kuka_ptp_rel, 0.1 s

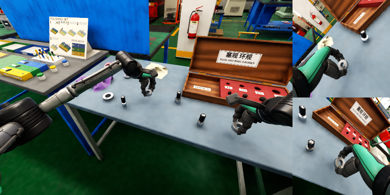R joints 50 57 -46 123 38 -85 59, 503 -212 62, 0 0 -100, 99 -14 0, 37, tips 15 19 124, 24 70 125, 7 72 125, -10 42 57, -22 41 51. L joints 68 40 -57 88 54 -67 21, 627 155 60, 0 0 -100, -94 34 0, 32, tips 15 -22 124, 24 -69 126, 6 -69 125, -10 -42 56, -22 -42 51. Torso joints 230. Base. Head 15 33. Camera 148 23 450, 73 22 -65, 26 -97 -4

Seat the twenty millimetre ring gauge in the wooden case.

R: PTP_REL {A1 1.72, A2 -1.88, A3 -0.11, A4 -0.32, A5 0.37, A6 -2.01, A7 -0.45}
R: GRIP(21.5)
L: PTP_REL {A1 0.25, A2 1.45, A3 0.79, A4 1.94, A5 0.32, A6 -1.50, A7 1.19}
L: GRIP(17.1)
